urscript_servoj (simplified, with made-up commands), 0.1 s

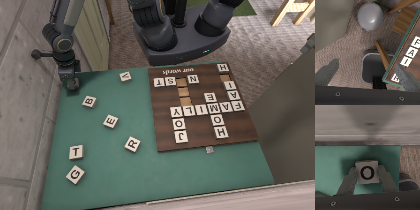R joints 26 13 -50 112 -3 29 31, 162 -589 22, -4 -20 -98, -98 19 0, 41. L joints -17 25 -7 73 -17 87 12, 501 200 245, 0 0 -100, 0 -100 0, 110. Torso joints 482. Base. Camera 697 -434 615, -44 20 -88, 38 92 1
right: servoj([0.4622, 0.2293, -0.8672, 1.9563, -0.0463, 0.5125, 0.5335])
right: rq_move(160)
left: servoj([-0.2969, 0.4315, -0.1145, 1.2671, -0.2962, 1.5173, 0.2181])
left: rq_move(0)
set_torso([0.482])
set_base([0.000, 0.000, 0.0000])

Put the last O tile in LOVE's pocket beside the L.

right: servoj([0.4441, 0.2168, -0.8791, 1.9545, -0.0639, 0.5259, 0.5483])
right: rq_move(179)
set_base([0.000, 0.000, 0.0005])
